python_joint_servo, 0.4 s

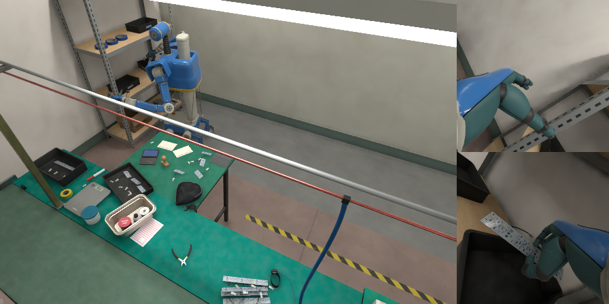R joints -14 102 -15 91 -4 16 95, 523 -556 731, 35 5 -93, 91 23 35, 13, tips 17 28 106, 17 66 107, 6 45 63. L joints -18 18 39 122 97 -49 40, 443 391 830, 58 -81 10, -81 -58 5, 96, tips 15 12 123, 21 -106 124, 4 -106 125. Torso joints 393. Base. Camera -955 2323 2045, 14 -73 -67, -98 -18 0
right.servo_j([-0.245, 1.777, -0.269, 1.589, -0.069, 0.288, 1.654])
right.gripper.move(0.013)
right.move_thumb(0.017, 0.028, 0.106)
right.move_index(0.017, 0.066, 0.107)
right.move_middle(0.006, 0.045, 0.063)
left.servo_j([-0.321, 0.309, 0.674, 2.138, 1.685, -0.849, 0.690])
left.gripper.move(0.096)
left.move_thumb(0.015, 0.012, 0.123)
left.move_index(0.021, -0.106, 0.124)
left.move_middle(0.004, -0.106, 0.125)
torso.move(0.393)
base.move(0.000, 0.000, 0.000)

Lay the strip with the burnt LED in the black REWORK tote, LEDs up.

right.servo_j([0.269, 1.619, -0.615, 1.260, -0.560, 0.679, 1.948])
right.gripper.move(0.000)
right.move_thumb(0.018, 0.035, 0.103)
right.move_index(0.018, 0.060, 0.105)
left.servo_j([-0.321, 0.310, 0.673, 2.138, 1.684, -0.848, 0.691])
